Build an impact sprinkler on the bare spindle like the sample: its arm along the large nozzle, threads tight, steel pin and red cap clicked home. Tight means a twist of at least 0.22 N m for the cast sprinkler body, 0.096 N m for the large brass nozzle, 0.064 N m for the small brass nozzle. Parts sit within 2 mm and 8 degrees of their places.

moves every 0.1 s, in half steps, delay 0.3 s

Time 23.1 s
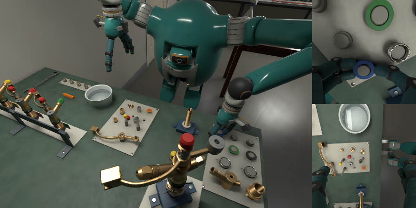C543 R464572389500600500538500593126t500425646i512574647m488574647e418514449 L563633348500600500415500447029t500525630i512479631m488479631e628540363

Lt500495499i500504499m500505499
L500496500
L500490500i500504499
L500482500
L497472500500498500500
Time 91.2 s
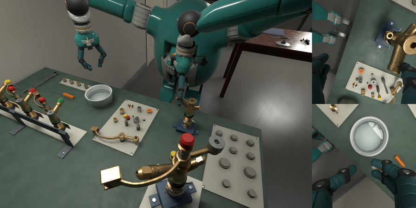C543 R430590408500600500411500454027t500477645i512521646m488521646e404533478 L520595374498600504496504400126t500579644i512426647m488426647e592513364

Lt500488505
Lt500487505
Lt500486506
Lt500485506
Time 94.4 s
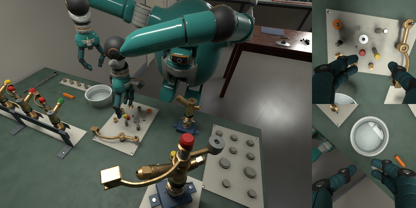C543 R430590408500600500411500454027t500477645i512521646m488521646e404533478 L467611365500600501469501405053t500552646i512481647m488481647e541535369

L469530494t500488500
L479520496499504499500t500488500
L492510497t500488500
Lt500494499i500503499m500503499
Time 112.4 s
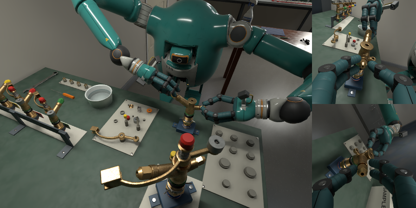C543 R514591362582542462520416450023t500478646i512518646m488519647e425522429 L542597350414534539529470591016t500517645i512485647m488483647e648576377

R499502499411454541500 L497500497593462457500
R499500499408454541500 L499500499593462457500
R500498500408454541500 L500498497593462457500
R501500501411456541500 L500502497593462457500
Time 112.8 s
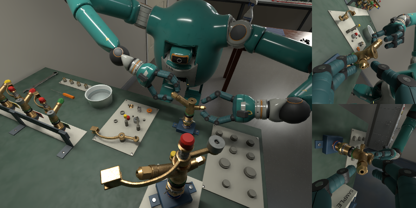C543 R514592362582543462552417521030t500476645i512523646m488523647e421529430 L542598350414534538489415551025t500521646i512479647m488480647e648568375

R500498500411456541500 L500502497593462457500e497476497
R500498500411454541500 L501502499593462457500
R500500500411454541500 L500500500595462459500
R500500500411454541500 L500502500593462457500
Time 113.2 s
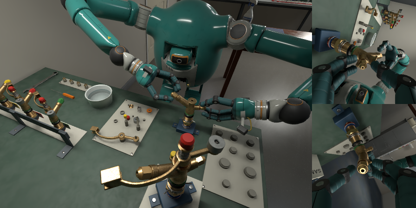C543 R514592362582542462552472580030t500476646i512523646m488523647e417534432 L541598349414534538456413478025t500521646i512479647m488480647e648564374

R501500501410454543500 L501502499595462456500
R501500501411454541500e493520504 L501502499593462457500e497480497
R500500500411454541500 L501502501593464457500
R500500500410454540500 L501500501593464457500
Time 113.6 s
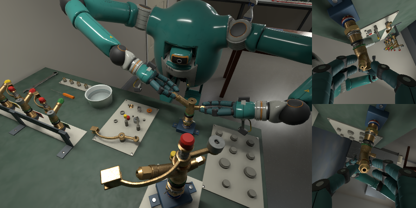C543 R514591362582542462519543588030t500476646i512523646m488523647e415539432 L541598349414534538451467420025t500521646i512479647m488480647e647560374

R499504501410454540500e490526504 L501504501596462457500
R499500501411454541500 L501500501593462457500
R501500501411454541500 L500500503593462457500e497482500
R501498501411454541500 L500498503593462457500
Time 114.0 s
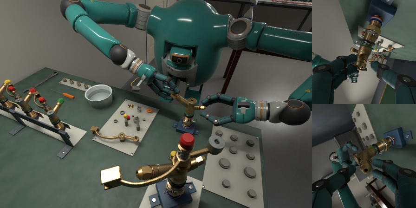C543 R514591362582542462473588540030t500476646i512523646m488523647e413544433 L542599349414534539477542412025t500521646i512479647m488480647e646556373

R499502501411454541500 L500500503593464457500
R499506501410454543500 L501502501595464456500
R500502500410454540500 L501498501593462457500
R500500500411452541500 L500498503593462457500
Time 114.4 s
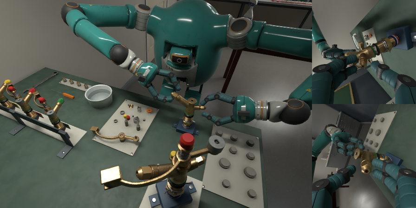C543 R514591362582542462445577466030t500476646i512523646m488523647e412549434 L542598349414534538518590460025t500521646i512479647m488480647e646553373

R499502501417456538500 L500498503588464460500
R500500500448472524500 L500498500555478476500
R500500500480490509500 L500500500520492491500
Re500492500
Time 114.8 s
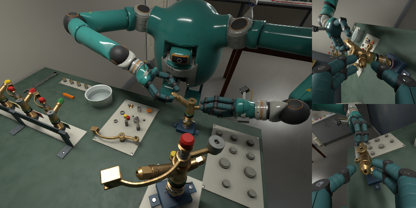C543 R514592363582542462452517414030t500476646i512523646m488523647e410558435 L542599350414534538548581534025t500521646i512479647m488480647e645551373

L500500500500500500500
hold
R500502500503502500500t500505500i500496500m500495500 L500500500t500496500i500504500m500504500
R500500500508504497500 L500500500494504503500t500495500i500505500m500505500
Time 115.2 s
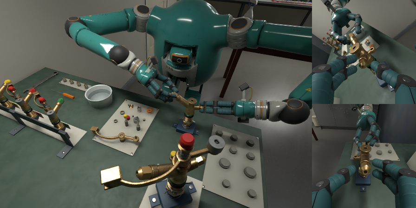C543 R514592363583542462463490408030t500476646i512523646m488523647e410561435 L542598350414534538551564557025t500521646i512479647m488480647e645550373

R500496500514506494500t500506500i500496500m500495500 L501500501486506506500t500495500i500505500m500505500
R500496500516508493500t500506500i500496500m500494500 L500500500484506507500t500495500i500505500m500505500
R500500500516508493500t500506500i500496500m500495500 L500500500484506507500t500495500i500505500m500505500
R500500500516508493500t500506500i500496500m500498500 L500500500484506507500t500495500i500505500m500505500
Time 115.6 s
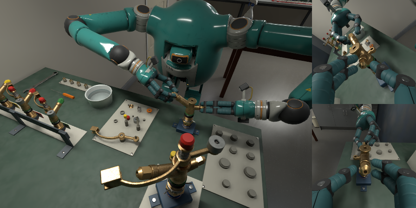C543 R514592363582542462461495408023t500480646i512520646m488519647e410560435 L542598350414534539551567554018t500518646i512483647m488483647e645551373

R503500500516508493500t500503500i500496500m500500499 L500500500484506507500t500495500i500505500m500505500
R503500500513508493500t500500499i500496500 L500500500484506507500t500499500i500505500m500505500
R501500499513506493500i500496500 L500500500484506507500i500505500m500501500
R500500500521510490500i500495500 L500500500479508510500t500500499i500506499
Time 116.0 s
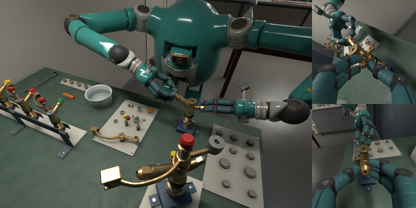C543 R514591363582542462455508411014t500485646i512516646m488517647e410558435 L542598350414534539550575543008t500513646i512488647m488488647e645551373

R500500500533518484500i500495500 L500502500467514516500t500496498i500502499m500503498
R500498500555528476500i500495500 L500502497443524526500t500492497i500503498m500506498e499502496
R501498501575538467500i500494500 L500502497422530535500t500490497i500504498m500508498
R501500501583544462500i500493499e507460496 L500500497412534540500t500492497i500505497
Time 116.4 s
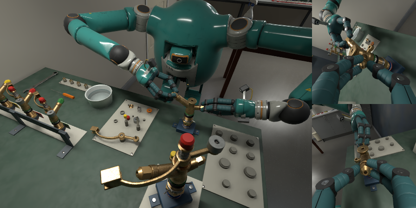C543 R514591362583542462451520415014t500485645i512513647m488518647e410558435 L542598350414534538547582532006t500513646i512492647m488489647e645551373

R501502501586544459500t500502500i500497499 L500500497410536540500t500492497i500506497m500507497
R501502504588542460500t500505498i500495497m500495499 L499500499410536540500t500491497i500507497m500508497
R503502506588542460500t500509497i500493496m500492498 L499498499411536541500t500492497i500506498m500507497
R504500504586542462500t500509496i500492496m500492497 L500498497411536541500t500492496i500507497
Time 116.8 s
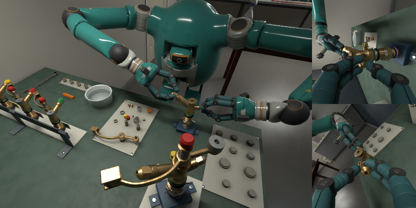C543 R514591362582542461443567451012t500485645i512509648m488518647e411551434 L542599350414534539526593476003t500511646i512491647m488491647e645553373

R504500507586544462500i500491496m500492497 L499498499411536541500t500491496i500508497m500508497e504508501
R506498508588544460500t500508497e508468497 L500498500411534541500i500509496m500509496
R506496508586542459500e508472497 L500498500411534541500t500491496
R507496507586542459500i500494498e510472496 L500498500410536540500
